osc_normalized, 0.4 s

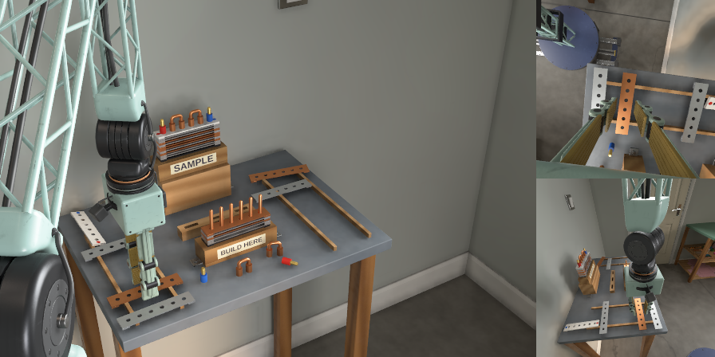R 511 -309 839, 0 0 -100, 100 0 0, 44. Base. Camera -598 18 1795, 74 -41 -53, -49 -87 -1

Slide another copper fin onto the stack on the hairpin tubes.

[0.001, 0.000, -0.031, 0.000, 0.000, 0.000, 0.50, 0.000, 0.000, 0.000]
